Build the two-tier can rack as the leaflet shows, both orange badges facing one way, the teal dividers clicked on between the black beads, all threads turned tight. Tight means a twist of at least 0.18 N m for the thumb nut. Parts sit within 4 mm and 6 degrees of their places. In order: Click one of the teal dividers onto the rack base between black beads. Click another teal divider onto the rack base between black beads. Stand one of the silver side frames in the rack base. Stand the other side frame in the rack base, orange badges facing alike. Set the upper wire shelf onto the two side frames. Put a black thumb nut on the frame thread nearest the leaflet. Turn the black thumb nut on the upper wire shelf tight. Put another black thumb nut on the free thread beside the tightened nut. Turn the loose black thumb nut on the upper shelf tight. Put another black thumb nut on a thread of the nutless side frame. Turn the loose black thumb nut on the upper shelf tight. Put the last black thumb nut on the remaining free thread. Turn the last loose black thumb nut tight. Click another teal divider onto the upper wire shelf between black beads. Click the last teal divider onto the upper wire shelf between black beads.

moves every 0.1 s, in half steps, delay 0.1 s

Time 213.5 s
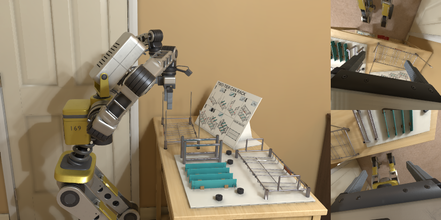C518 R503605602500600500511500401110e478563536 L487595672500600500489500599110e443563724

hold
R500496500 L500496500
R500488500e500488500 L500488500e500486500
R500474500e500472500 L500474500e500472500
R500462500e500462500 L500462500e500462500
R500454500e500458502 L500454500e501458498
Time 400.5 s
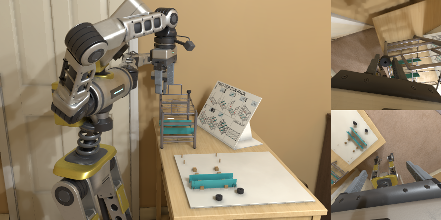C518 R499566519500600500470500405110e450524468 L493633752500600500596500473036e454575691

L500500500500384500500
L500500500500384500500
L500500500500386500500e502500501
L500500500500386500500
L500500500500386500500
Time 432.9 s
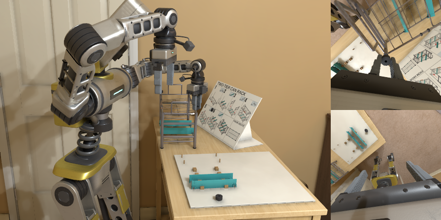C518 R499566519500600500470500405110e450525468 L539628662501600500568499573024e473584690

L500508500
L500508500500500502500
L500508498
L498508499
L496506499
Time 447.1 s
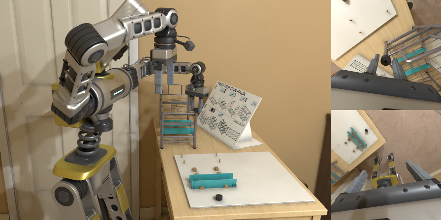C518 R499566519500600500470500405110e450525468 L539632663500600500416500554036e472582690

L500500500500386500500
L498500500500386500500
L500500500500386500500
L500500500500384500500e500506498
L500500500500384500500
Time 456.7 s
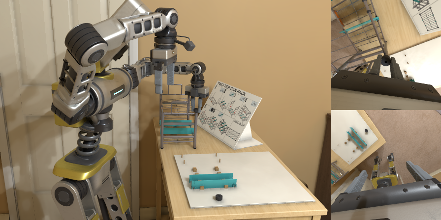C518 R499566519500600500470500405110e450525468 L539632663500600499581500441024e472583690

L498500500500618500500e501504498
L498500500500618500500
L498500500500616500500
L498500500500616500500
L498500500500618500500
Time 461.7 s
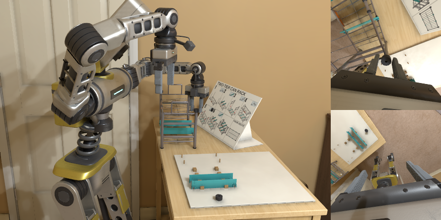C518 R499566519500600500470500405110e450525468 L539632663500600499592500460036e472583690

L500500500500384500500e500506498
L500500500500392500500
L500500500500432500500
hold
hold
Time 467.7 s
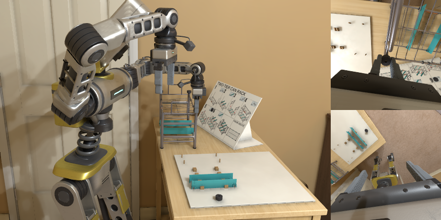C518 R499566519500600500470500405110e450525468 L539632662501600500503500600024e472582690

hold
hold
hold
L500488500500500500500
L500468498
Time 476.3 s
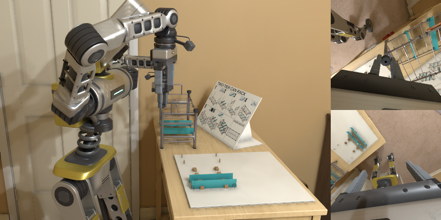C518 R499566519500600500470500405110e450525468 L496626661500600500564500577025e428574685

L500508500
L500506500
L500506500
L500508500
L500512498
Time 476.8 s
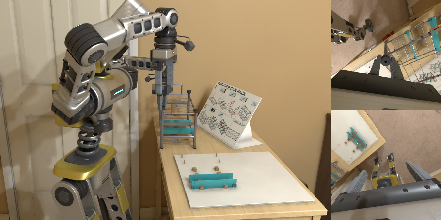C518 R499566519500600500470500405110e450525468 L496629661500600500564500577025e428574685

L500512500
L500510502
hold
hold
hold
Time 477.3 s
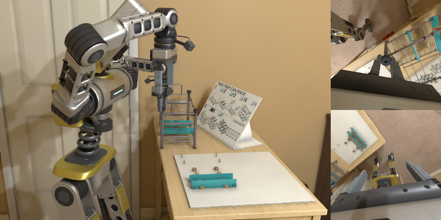C518 R499566519500600500470500405110e450525468 L496631661500600500564500577025e428574685

L500504502500550500500e500506500
L500504502500598500500
L500504502500616500500e504510501
L500504500500618500500
L500504500500620500500e502510501
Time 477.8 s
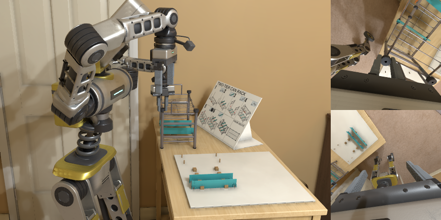C518 R499566519500600500470500405110e450525468 L496631661500600500598500519025e428575685

L500504500500620500500
L500504500500620500500e500504500
L500504500500620500500
L500504500500620500500e498506500
L500504500500620500500e496508501
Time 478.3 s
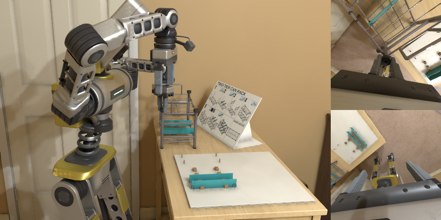C518 R499566519500600500470500405110e450525468 L496631661500600500560500420025e429576685

L499502502500620500500e496510499
L499504502500620500500
L499504502500618500500e502508500
L499504502500618500500
L499504502500620500500e498504499
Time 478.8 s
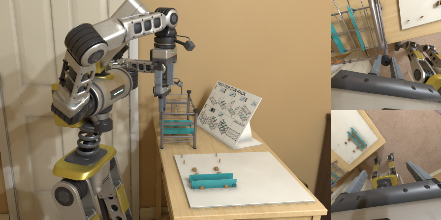C518 R499565519500600500470500405110e450525468 L496631661500600500455500411025e428578685

L499504502500620500500
L500504502500618500500e502506500
L500504502500618500500
L500504502500620500500e502506501
L500504502502620500500
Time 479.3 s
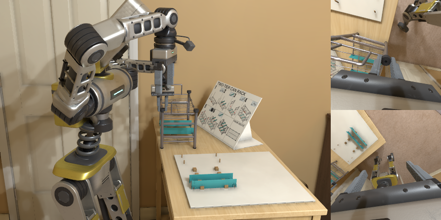C518 R499566519500600500470500405110e450525468 L496631661500600500400500501024e428579685

L500504502502618500500e500506500
L500504502500618500500
L500504502500620500500e500504502
L500504502500612500500
L500504502500570500500
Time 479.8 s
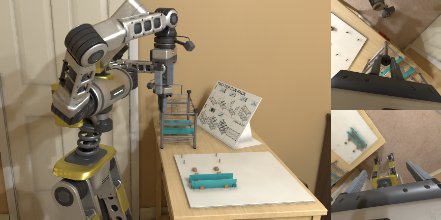C518 R499566519500600500470500405110e450525468 L496631661500600500456500590024e428580685

Le500508498
L500504502500504500500
hold
L500500500
hold
hold
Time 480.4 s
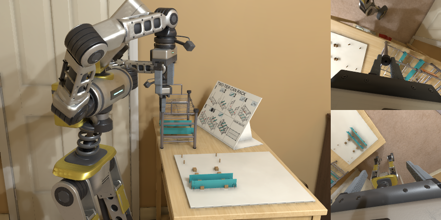C518 R499566519500600500470500405110e450525468 L496631661500600500475500597024e428581685

hold
L500502502500498500512
L500504502500488500500
L500504502500448500500
L500500500500408500500e498498499
L500500500500390500500
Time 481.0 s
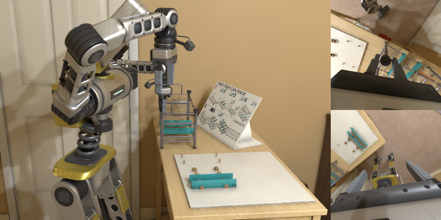C518 R499566519500600500470500405110e450525468 L496632661500600500459500591036e428580685

L500500500500386500500e500498500
L500500500500384500500
L500500500500384500500e500498500
L500500500500384500500
L500500500500386500500e500498500
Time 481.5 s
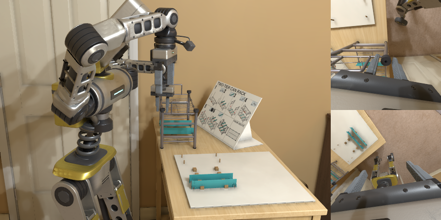C518 R499566519500600500470500405110e450525468 L496632661500600500400500508036e428579685

L500500500500386500500
L500500500500386500500e500498500
L500500500500384500500
L500500500500384500500e502496500
L500500500500384500500e502498500
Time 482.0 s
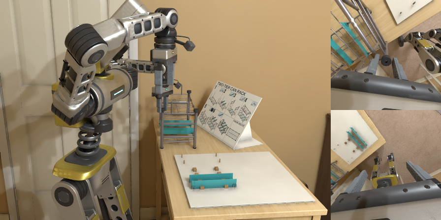C518 R499566519500600500470500405110e450525468 L496632661500600500446500416036e428578685

L500500500500384500500
L500500500500384500500e502496500
L500500500500386500500
L500500500500386500500e502498500
L500500498500386502500
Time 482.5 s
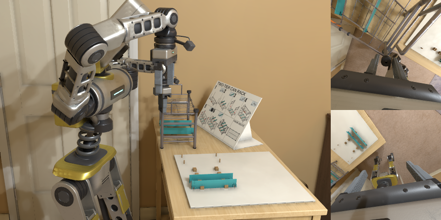C518 R499566519500600500470500405110e450525468 L496632661500600500550500413036e428576685

L500500498500386500500e502496500
L500500500500384500500
L500500500500384500500e500498500
L500500500500384500500
L500500500500386500500e498496499
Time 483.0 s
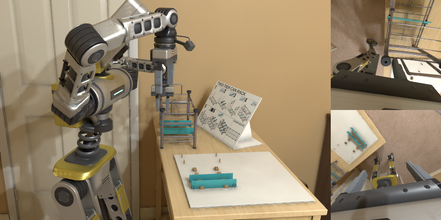C518 R499566519500600500470500405110e450525468 L496632661500600500600500504036e428575685

L500500500500394500500
L500500500500432500500
hold
L500500500500496500500
hold
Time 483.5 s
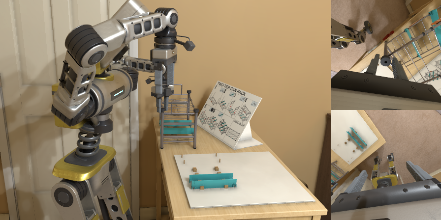C518 R499566519500600500470500405110e450526468 L496632661500600500572500570036e428573685

hold
L500500500500504500464e500510502
L500500500500512500500
L500500500500550500500
L500500500500592500500e500504500
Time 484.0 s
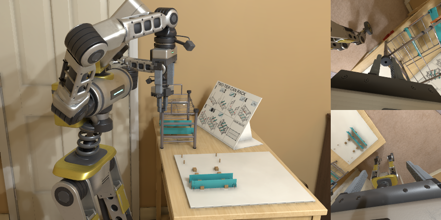C518 R499566519500600500470500405110e450525468 L496632661500600500577500563025e428575685

L500500500500612500500
L500500500500616500500e504510501
L500500500500618500500
L500500500500618500500e498504500
L500500500500618500500
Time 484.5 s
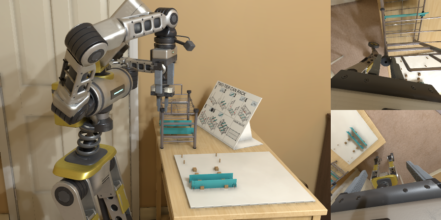C518 R499566519500600500470500405110e450525468 L496632661500600500593500464025e428576685

L500500500500618500500e498506500
L498500500500618500500
L498500500500618500500e502510500
L498500500500618500500
L499500502500618500500e502508500
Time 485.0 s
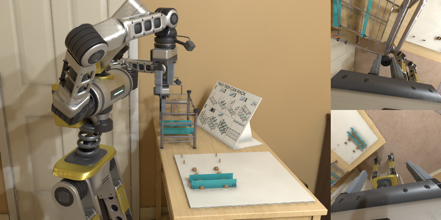C518 R499566519500600500470500405110e450525468 L496632661500600500509500400025e428577685

L499500502500618500500
L499502502500618500500e496504499
L499502502500618500500
L499502502500618500500e500508500
L499502502500618500500
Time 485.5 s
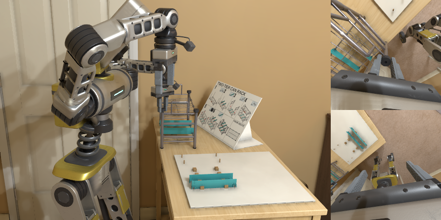C518 R499566519500600500470500405110e450525468 L496632661500600500414500448025e428578685

L500502502500618500500e500504500
L501502504500618500500
L501502504500618500500e498506500
L501502504500616500500
L501502504500616500500e500504502
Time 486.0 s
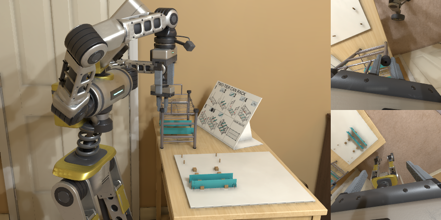C518 R499566519500600500470500405110e450525468 L496632661500600500416500554025e428580685

L501502504500618500500
L500502502500610500500e498506499
L502502501500568500500
L502502501500524500500
hold
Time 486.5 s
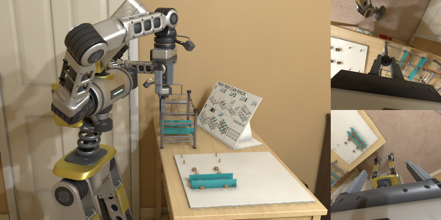C518 R499566519500600500470500405110e450525468 L496632661500600500485500599025e428581685

L502502501500500500500
hold
L500500500
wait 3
L502500501500498500511
L502502501500488500500
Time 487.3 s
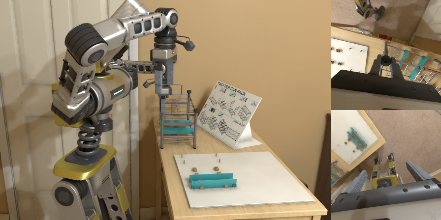C518 R499566519500600500470500405110e450525468 L496632661500600500486500599025e428580685

L502502501500448500500
L502502501500406500500e500500500
L502502501500388500500
L500500500500384500500e500498502
L498498500500384500500
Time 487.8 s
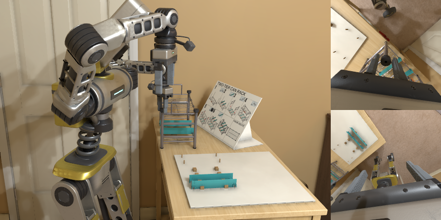C518 R499566519500600500470500405110e450525468 L496632661500600500433500575036e428580685

L500500500500384500500e499500502
L500500500500386500500
L500500500500386500500e500498500
L500500500500386500500
L500500500500384500500e500496500
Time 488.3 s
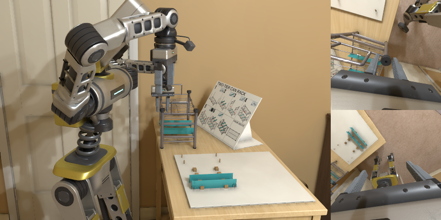C518 R499566519500600500470500405110e450525468 L496632661500600500403500476036e428579685

L500500500500384500500e500500500
L500500500500384500500
L500500500500384500500e498496500
L500500500500386500500
L500500500500386500500e500498500
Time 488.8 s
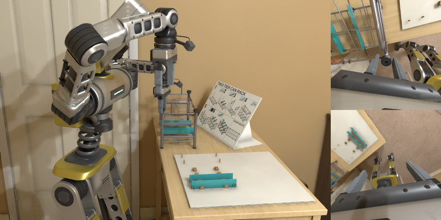C518 R499566519500600500470500405110e450525468 L496632661500600500477500403036e428578685

L500500500500384500500
L500500500500384500500e502498500
L500500500500386500500
L500500500500386500500e502498500
L500500500500386502500
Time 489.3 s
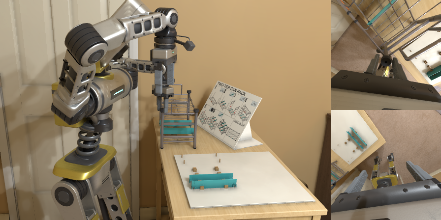C518 R499566519500600500470500405110e450525468 L496632661500600500575500434036e428576685

L500500500500384500500e502500500
L500500500500384500500
L500500500500384500500e498500500
L500500500500392500500
L500500498500434500500
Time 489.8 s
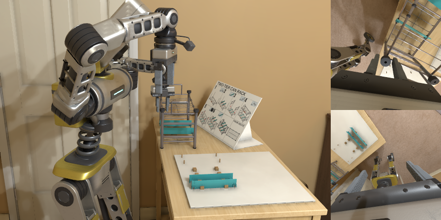C518 R499566519500600500470500405110e450525468 L496632661500600500593500536036e428576685

L500500500500476500500
L500500500
hold
L500500500500502500464
L500500500500504500500
